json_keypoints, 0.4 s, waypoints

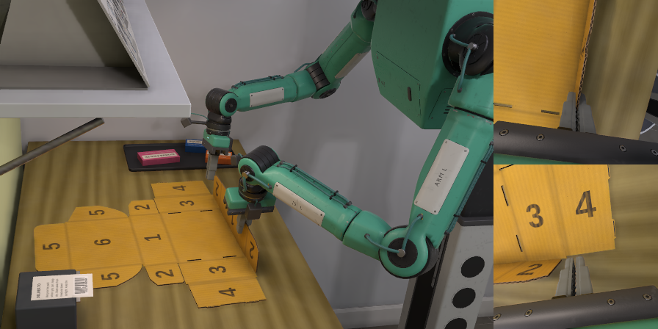R 483 -323 49, 12 19 -97, 8 -98 -18, 3. L 458 -23 58, 3 -31 -95, -100 -8 0, 2. Base. Camera 822 1290 862, -24 -87 -42, -97 22 9
{"right": {"points": [468.7, -345.5, 166.5, 482.2, -311.6, 51.6, 484.1, -334.2, 47.4]}, "left": {"points": [454.9, 15.0, 172.0, 447.1, -23.4, 58.0, 469.3, -21.6, 58.0]}, "base": [0.0, 0.0, 0.000]}

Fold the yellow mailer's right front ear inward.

{"right": {"points": [447.3, -287.1, 168.1, 461.7, -264.1, 50.4, 463.9, -290.4, 48.5]}, "left": {"points": [455.3, 14.6, 166.2, 448.1, -23.0, 52.0, 468.1, -21.7, 52.1]}, "base": [0.1, -0.5, 0.000]}
